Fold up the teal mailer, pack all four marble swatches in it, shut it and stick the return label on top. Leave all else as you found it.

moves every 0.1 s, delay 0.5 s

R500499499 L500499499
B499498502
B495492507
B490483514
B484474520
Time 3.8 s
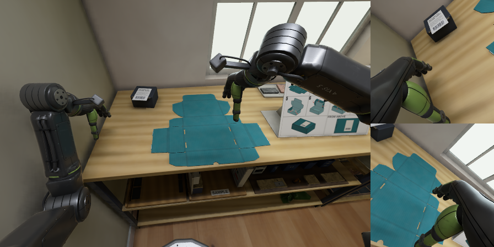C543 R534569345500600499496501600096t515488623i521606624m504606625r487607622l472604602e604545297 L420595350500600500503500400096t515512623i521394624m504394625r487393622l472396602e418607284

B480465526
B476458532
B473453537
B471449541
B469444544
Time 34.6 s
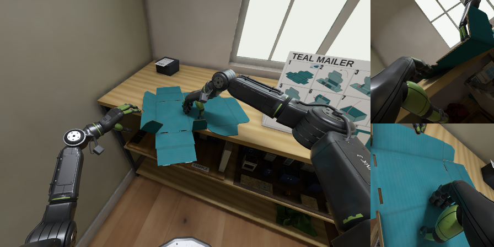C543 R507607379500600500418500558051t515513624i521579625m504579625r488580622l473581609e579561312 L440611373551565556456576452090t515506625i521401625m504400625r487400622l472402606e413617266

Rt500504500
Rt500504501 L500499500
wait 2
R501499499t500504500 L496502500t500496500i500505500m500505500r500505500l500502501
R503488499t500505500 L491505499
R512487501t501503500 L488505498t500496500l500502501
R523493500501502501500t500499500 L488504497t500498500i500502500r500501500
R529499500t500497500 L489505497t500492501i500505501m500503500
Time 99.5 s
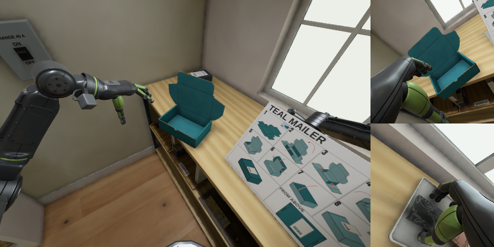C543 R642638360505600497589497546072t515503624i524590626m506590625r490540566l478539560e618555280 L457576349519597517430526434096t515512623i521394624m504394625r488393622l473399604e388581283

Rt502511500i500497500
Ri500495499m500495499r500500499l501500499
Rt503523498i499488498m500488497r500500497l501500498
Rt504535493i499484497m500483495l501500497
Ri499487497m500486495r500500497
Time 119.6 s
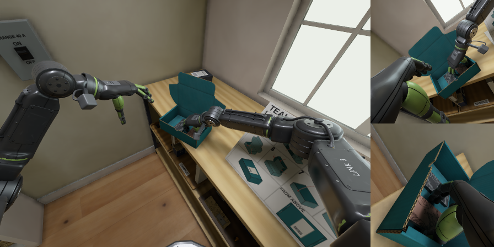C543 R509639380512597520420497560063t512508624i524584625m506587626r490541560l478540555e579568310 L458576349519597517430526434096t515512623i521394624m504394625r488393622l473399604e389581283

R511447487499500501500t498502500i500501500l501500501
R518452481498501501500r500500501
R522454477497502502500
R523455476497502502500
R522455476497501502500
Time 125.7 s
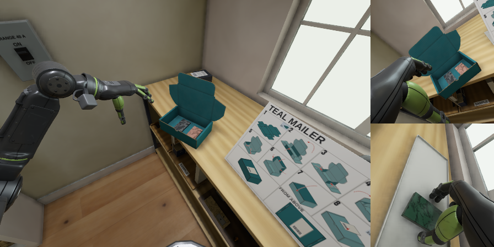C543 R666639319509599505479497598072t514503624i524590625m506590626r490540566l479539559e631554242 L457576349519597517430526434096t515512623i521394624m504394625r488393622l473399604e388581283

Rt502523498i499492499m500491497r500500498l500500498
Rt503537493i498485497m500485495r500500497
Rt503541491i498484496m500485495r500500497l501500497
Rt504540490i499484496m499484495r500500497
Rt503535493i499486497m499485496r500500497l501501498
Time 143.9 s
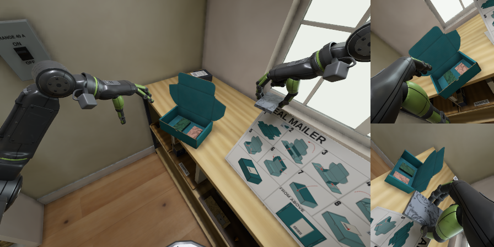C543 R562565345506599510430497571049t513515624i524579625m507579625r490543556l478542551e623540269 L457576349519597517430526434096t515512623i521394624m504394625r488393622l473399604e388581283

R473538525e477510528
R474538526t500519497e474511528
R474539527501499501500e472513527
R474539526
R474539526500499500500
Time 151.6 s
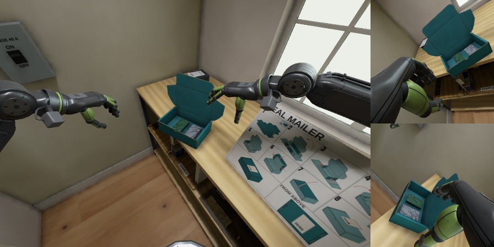C543 R531580351480597516425474561096t515488623i521605625m504606625r488606621l472601604e617546282 L434581342514597521444526421037t515479624i521427625m504427625r488426622l473424609e374580261

B516561445
B516561445
B515560446
B514557448
B513553452
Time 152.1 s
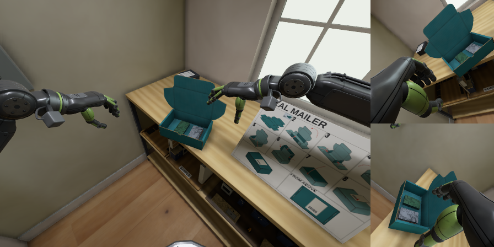C543 R532580351480597516425474561096t515488623i521605625m504606625r488606621l472601604e620546283 L434581342515597521444526421037t515479624i521427625m504427625r488426622l473424609e377580259

B512547457
B510541463
B508533470
B505524478
B503515487
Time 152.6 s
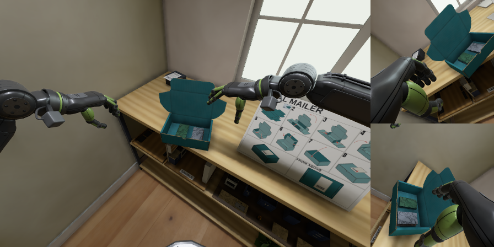C543 R532580351480597516425474561096t515488623i521605625m504606625r488606621l472601604e621546283 L435581342515597521444526421037t515479624i521427625m504427625r488426622l473424609e377580260

hold
hold
hold
hold
hold
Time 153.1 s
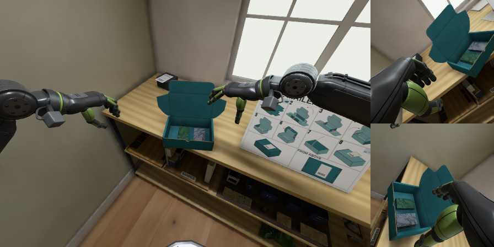C543 R532580351480597516425474561096t515488623i521605625m504606625r488606621l472601604e620546280 L435581342515597521444526421037t515479624i521427625m504427625r488426622l473424609e376580262

hold
hold
hold
hold
hold
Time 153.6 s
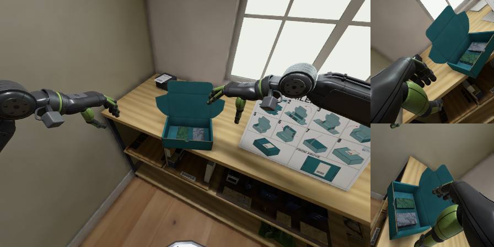C543 R532580351480597516425474561096t515488623i521605625m504606625r488606621l472601604e618546281 L434581342515597521444526421037t515479624i521427625m504427625r488426622l473424609e374580262

hold
R500502499 L500502499
R500508499e499509501 L500508499e501509501
R500516499e499517501 L500515499e500517501
R500522498e499523501 L501522498e500523501
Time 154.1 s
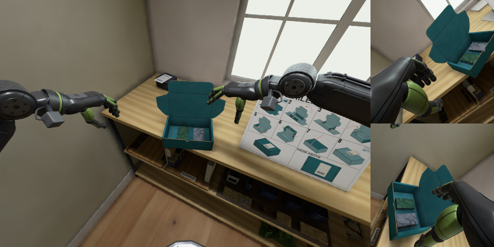C543 R532580351480597516425474561096t515488623i521605625m504606625r488606621l472601604e618546281 L434581342515597521444526421037t515479624i521427625m504427625r488426622l473424609e374580262

R500525499e500524501 L500525499e500524499
R500524499e500523501 L500524499e501524499
R501520499e500521501 L500520499e501521500
R500517499e500519500 L500518499e500519501
R500519499e500520500 L500519499e500520501
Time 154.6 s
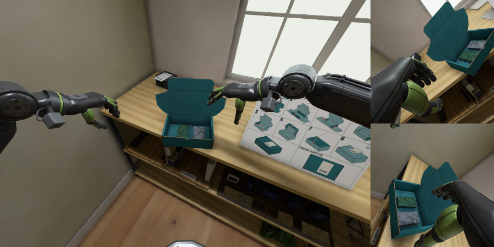C543 R532581351480597516425474561096t515488623i521605625m504606625r488606621l472601604e618547281 L435582342515597521444526421037t515479624i521427625m504427625r488426622l473424609e374580262

R500520499e500521501 L500520499e500522501
R500520499e500522501 L501520499e501522501
R500518499e500520501 L501518499e501520501
R500517499e500518500 L500516499e500518501
R500514499e500518500 L500513499e500518503
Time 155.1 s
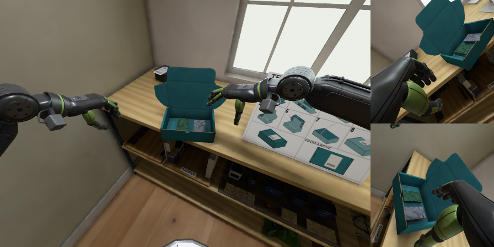C543 R532582351480597516425474561096t515488623i521605625m504606625r488606621l472601604e618546281 L434583342515597521444526421037t515479624i521427625m504427625r488426622l473424609e374579261

R500507499e499513501 L500507499e500513503
hold
L500499499
hold
hold
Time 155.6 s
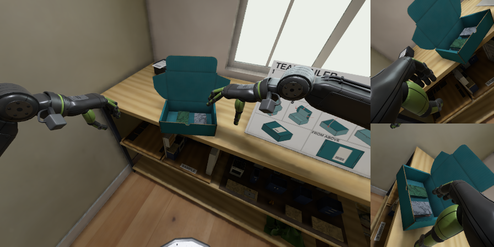C543 R532581351480597516425474561096t515488623i521605625m504606625r488606621l472601604e618547281 L434582342515597521444526421037t515479624i521427625m504427625r488426622l473424609e374580262

hold
hold
Le504507503
Le512518508
Le518525511
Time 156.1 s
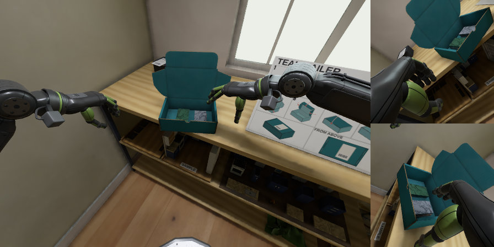C543 R532580351480597516425474561096t515488623i521605625m504606625r488606621l472601604e618546281 L434581342515597521444526421037t515479624i521427625m504427625r488426622l473424609e374580262

Le521526513
R501500499 Le524526514
Le526525515
Le526521514
Le517513510
hold
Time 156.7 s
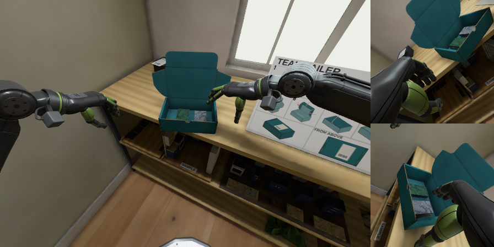C543 R532580351480597516425474561096t515488623i521605625m504606625r488606621l472601604e618546281 L434581342515597521444526421037t515479624i521427625m504427625r488426622l473424609e381589266

hold
hold
hold
hold
Re499507502
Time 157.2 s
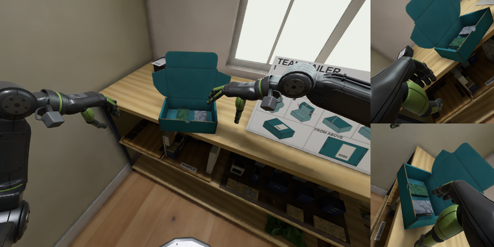C543 R532580351480597516425474561096t515488623i521605625m504606625r488606621l472601604e618546281 L434581342515597521444526421037t515479624i521427625m504427625r488426622l473424609e390598271

Re499515503
Re498520503 Le500499500
Re496522504
Re497523503
Re495523504
Re494525504
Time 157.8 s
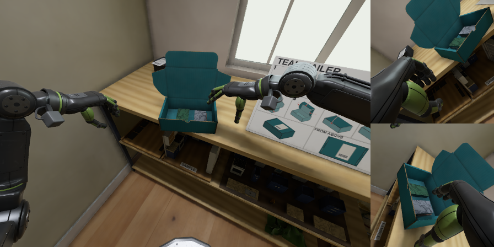C543 R532580351480597516425474561096t515488623i521605625m504606625r488606621l472601604e618550282 L434581342515597521444526421037t515479624i521427625m504427625r488426622l473424609e390598272

Re493523504
R501500499e491526504
Re488528505
Re486528506
R500499500e484528506
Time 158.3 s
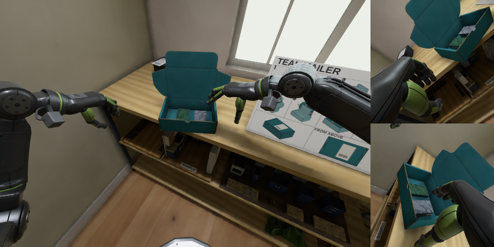C543 R532580351480597516425474561096t515488623i521605625m504606625r488606621l472601604e616562283 L434581342515597521444526421037t515479624i521427625m504427625r488426622l473424609e390597272

Re482528506
Re479527507
R501499499e476528507
R501499499500501500500e478523506
Re488511503
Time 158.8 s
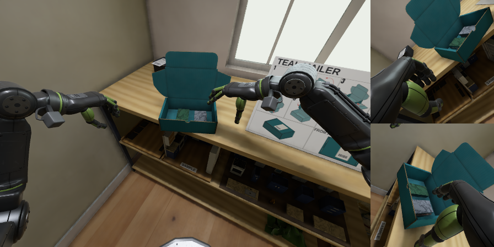C543 R532580351480597516425474561096t515488623i521605625m504606625r488606621l472601604e611574285 L434581342515597521444526421037t515479624i521427625m504427625r488426622l473424609e390598271

hold
hold
hold
hold
R494489503504506502500t500514501i500490501m500490500r500489500l500491504 L508498504506501495500t500502500i500499500m500499500r500499500l500499500
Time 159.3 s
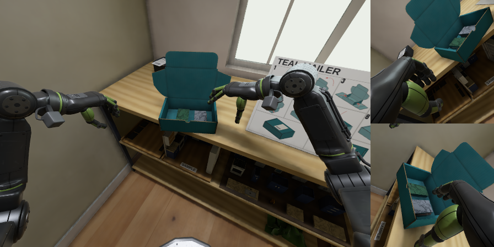C543 R532580351480597516425474561096t515488623i521605625m504606625r488606621l472601604e599589289 L434581342515597521444526421037t515479624i521427625m504427625r488426622l473424609e391598271

R488480508507513503500t500516501i500488501m500488500r500487500l500489505 L516497509513502490500
R484476510508516504500t500514500i500488500m500488500r500487500l500488504 L519498511515503488500
R484475510508516505500t500511500i500490499m500488500r500487500l500487501 L519498511515503488500
R484475511509516505500t500514500i500489500m500488500r500487500l500489500 L520498512516502487500
R485476511509516504500t500514500i500488500m500488500r499488500l500491499 L521498512516502487500
R484477511508515504500t500510500i500488500m500488500r499489500l500496500 L521498512515503488500e531523494
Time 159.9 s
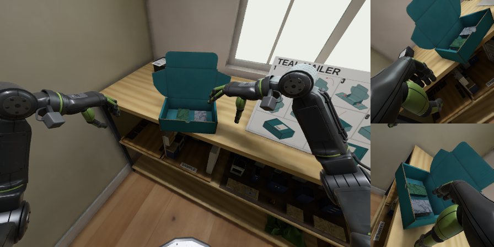C543 R531579352480596519428472563096t515491624i521602625m504604625r488603621l473598605e599589289 L436581343518595524445530422038t515480624i521426625m504427625r488426622l473424609e391599271

R484476511508515504500t500502500i500495500m500494500r500495500 L521497513515503488500
R484476512509516505500t500502500i500496500m500495500r500496500 L521498514515502488500
R484476512509516505500m500499500 L521498514515502488500
R483477512508516504500t501511498i500493499m500497499 L522498514515502488500
R483477514508516504500t500503500i500498500m500499500 L522497514516503488500e525508499
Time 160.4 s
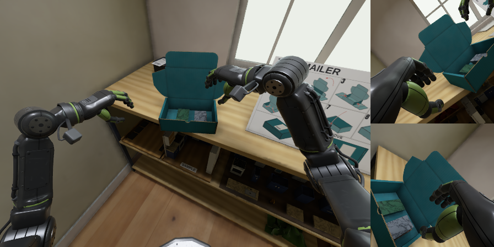C543 R522566359482590540452457576052t515515624i521582626m504583625r488581621l473578609e590587297 L447579351540578548452563438040t515481624i521426625m504426625r488425622l473423609e403612266

R484478516508515504500t501510498i500494499m500496499 L524497517514503489500e515503503
R486481520508514503500t499495501i500503501m500499501 L525497521512502490500e509498511
R490486532505508502500 L530496529507501494500e505491522
R494490541502503501500 L533495534e504485530
R499494529t500497500i500501500 L523495523e502489522
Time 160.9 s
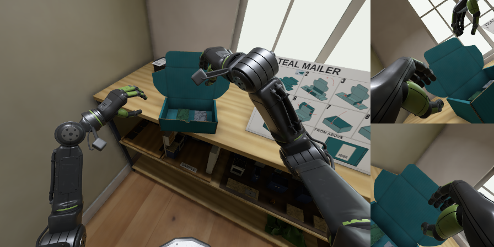C543 R512552368490580559482441578033t515525624i521571625m504574625r487574621l473576609e572581308 L461577360559548565469588464040t515481624i521426625m504426625r488425622l473423609e422622263

Le501496508
hold
hold
R501499499
hold
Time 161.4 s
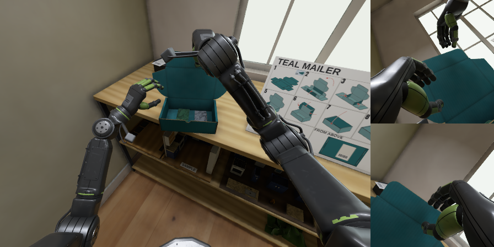C543 R507544383498575566497433575037t515521624i521573626m504573626r487574621l473576609e563576312 L475575373566531569479595477040t515481624i521426625m504426625r488425622l473423609e426618272

R501500501 L501499501
R501499501 L501499501
R501499500
L500499499
hold
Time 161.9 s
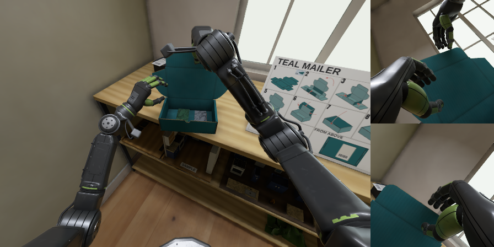C543 R507544385497574567497433574038t515520624i521573626m504573626r487574621l473576609e562575312 L477575375566531569479595477040t515481624i521426625m504426625r488425622l473423609e426617274

hold
R506501515 L511498508e499494509
R510504528 L522498517e498488517
R508517522 L526498521e500485521
R503528507 L524499519e503486519
R499522491503500500500 L515498510e503492512
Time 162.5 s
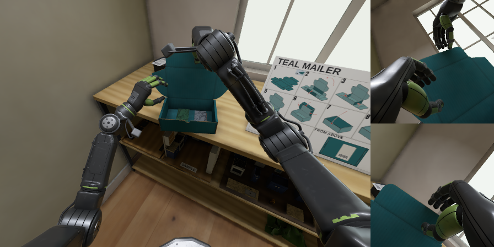C543 R507544386497574567497433574038t515520624i521573626m504573626r487574621l473576609e562575312 L477575376566531569479595477040t515481624i521426625m504426625r488425622l473423609e426617274

R498508479505501500500 Le501497504
R497501472506501500500
R497500471507500501500
R497503475507500501500
R498505479508500500500
